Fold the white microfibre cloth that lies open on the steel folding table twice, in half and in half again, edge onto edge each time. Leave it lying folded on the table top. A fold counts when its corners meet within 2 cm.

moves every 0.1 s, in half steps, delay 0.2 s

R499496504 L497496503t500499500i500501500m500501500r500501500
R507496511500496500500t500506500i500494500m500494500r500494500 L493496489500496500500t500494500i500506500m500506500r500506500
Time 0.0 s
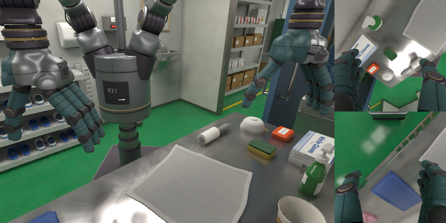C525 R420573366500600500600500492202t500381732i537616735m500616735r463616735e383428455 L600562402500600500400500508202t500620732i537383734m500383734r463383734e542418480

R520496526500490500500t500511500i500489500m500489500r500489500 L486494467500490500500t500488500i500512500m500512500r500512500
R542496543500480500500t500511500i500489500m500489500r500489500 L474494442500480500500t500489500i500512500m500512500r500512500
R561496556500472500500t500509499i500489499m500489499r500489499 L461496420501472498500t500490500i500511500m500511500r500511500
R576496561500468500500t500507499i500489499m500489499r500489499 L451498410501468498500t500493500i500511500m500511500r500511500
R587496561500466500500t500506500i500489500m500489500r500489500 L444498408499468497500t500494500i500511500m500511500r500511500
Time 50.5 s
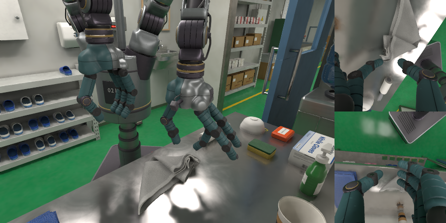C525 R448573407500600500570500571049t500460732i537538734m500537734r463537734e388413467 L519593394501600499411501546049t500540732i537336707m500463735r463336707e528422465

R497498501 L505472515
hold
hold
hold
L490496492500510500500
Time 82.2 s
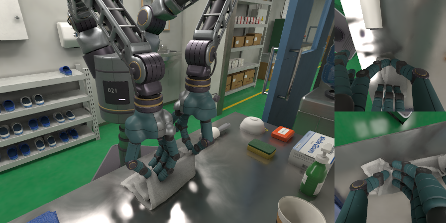C525 R487615378501600500587499549008t500483729i537517733m500519733r463518732e424464446 L526609403500600500561500420001t500516731i537359724m500487733r463359724e562445476

Rr500498500
Rt500504499i500499500m500496499r500498500
Rr500498500
Ri500499500m500495499r500498500
Rt500504499r500498500
Rt500505499i500499500r500498500
Rr500498500
Rt500505498i500499500m500495499
R495504502t500505498i500499500m500494499r500497500
hold
Rt500505498i500499500
Rt500506498i500499500
R496496501t500505499 L497488501500502500500
R497480501496500499500t500504499r500499500 L497476501500504500500
R498458499492498497500t500503499 L500456500500508500500e505490515
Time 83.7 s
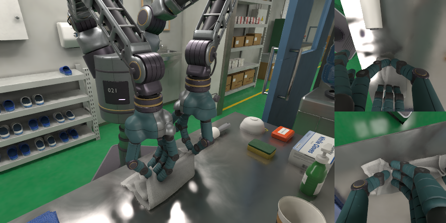C525 R487615378501600500587499549006t500484729i537513733m500518734r463515733e424463446 L526609403500600500560500420001t500516731i537359724m500487733r463359724e562445476

R498432499491496495500r500499500 L500436500500514500500
R503412497490496492500 L503422497500518500500t500498499i500501501m500502499r500501501
R506402489488494492500t500503499m500495499 L507416492500518500500t500497499i500504502m500503499r500504503
R512402483488494492500 L514414486502518501500i500508505m500504498r500509505
R516404478490494492500 L518414479502520501500t500496499i500509505m500505498r500509505
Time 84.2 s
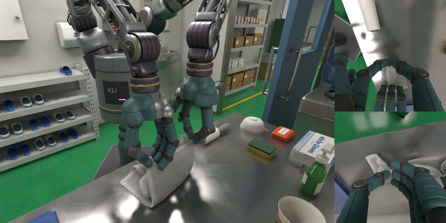C525 R488597376507599490586499552004t500485730i537513733m500517734r463514733e418446451 L527591401500600499549499413000t500516731i537360724m500488733r463360724e561435483

R520408473490494492500 L521416476502520501500t500496499i500510505m500506498r500508504e503488516
R522408468488496492500 L522416474500520500500t500495499m500507498r500507503e504492514
R525410466486496491500 L525416471500520500500i500506503r500507503e501494509
R527412467486494491500 L525418471500520500500t500495498i500504502e499498504
R531414462486494491500 L529422468500518500500m500508497e499502497
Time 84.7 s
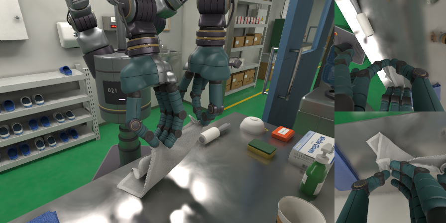C525 R493575368515597481583499556003t500485730i537513733m500516734r463514733e414435455 L532571395500600500533500406000t500515731i537372730m500488733r463371730e561430489

R532418458486494491500 L532426463501518498500t500494498r500502501e501506492
R535422455487494489500 L536428458501520498500i500501500
R538426452487494489500 L537432456500520500500
R540434448486496491500 L540438453498520499500i500501500
R545438446486496491500 L543442450498520499500
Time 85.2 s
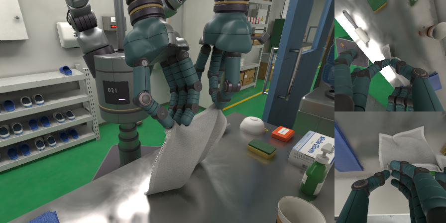C525 R504551355525592469579499561003t500485730i537513733m500516734r463514733e411430458 L542549384500600500512501401000t500515731i537376732m500488733r463375732e560429489

R543446450487496489500 L540450453499516497500
R532456458488496492500 L533462461499512497500e501534467
R525466466488496492500 L522468468499512497500e522560469
R523468472490496492500 L521470471499512497500e540590472
R519472475491498495500 L521476476499508497500e544610471
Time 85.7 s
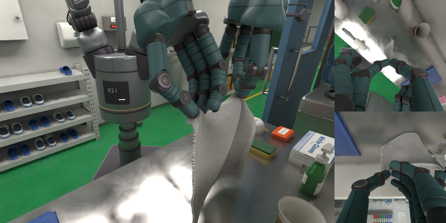C525 R514539342532587463577499564003t500485730i537513733m500516734r463514733e414434456 L552538373499600501498501400000t500515731i537376732m500488733r463376732e560434484

R515480482493500495500 L521484484498504499500e537606473
R506490494 Le519566481
L502496501
R494492504 L494496504499500497500t500496498m500507497
Lt500498499i500499500m500503499r500499500
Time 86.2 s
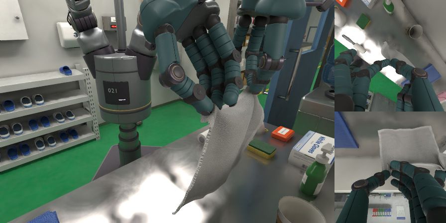C525 R519535337535584459576500565003t500485730i537513733m500516734r463514733e416437455 L556534368499600500492500400000t500515731i537376732m500488733r463376732e569455479

R497496503498498499500 L499498502i500493497m500502499r500493497
R499498502 Li500489495r500490495
R499498502500500500500 L499496502i500488494r500489494
R499496504 Li500491495r500491495
Li500494497r500493496
